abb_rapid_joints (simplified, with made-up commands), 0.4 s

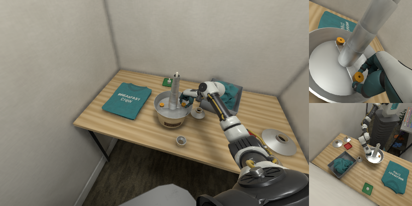R joints 19 41 80 65 -64 -27, 526 -428 144, 8 16 -98, 93 33 13, 11, tips 17 28 124, 16 65 125, 7 43 65, -10 40 58, -21 41 52. Torso joints 446. Base. Head -23 46. Camera 65 -36 750, 64 -27 -72, -39 -92 0
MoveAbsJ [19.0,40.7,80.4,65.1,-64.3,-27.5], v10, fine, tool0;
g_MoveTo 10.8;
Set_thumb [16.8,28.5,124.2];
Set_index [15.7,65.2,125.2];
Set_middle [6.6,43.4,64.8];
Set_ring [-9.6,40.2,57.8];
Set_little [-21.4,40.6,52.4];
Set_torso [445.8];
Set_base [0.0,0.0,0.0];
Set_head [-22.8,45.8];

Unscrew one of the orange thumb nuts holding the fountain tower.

MoveAbsJ [23.1,40.6,75.1,70.2,-69.3,-39.1], v60, fine, tool0;
g_MoveTo 14.3;
Set_thumb [17.0,24.9,124.2];
Set_index [15.9,68.5,125.4];
Set_middle [6.6,43.4,65.8];
Set_ring [-9.6,40.2,58.8];
Set_little [-21.4,40.6,53.4];
Set_base [-0.1,-0.1,0.0];
